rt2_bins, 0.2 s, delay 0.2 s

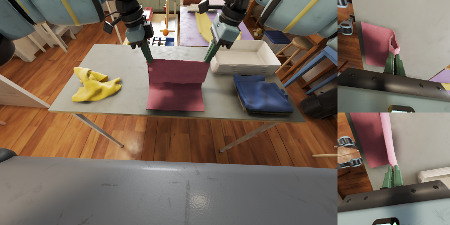R 608 -135 159, -1 20 -98, 100 0 -1, 3. L 609 94 152, -1 -22 -98, 100 0 -1, 4. Base. Camera 203 3 427, 51 2 -86, 4 -100 0

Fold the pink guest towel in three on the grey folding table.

0 121 128 116 128 115 127 255 121 128 116 128 116 127 255 128 128 128
